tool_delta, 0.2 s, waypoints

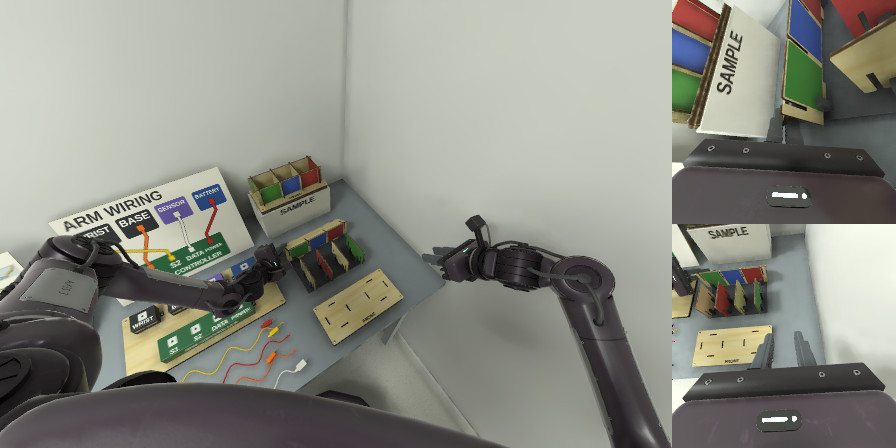R 247 538 345, -38 71 59, 84 0 54, 29. L -179 705 478, 24 43 87, 32 81 -49, 4. Base. Head 11 50. Camera 750, 0 77 64, 100 0 0

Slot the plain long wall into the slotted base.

R500500500 L500501500500500500496 E499500
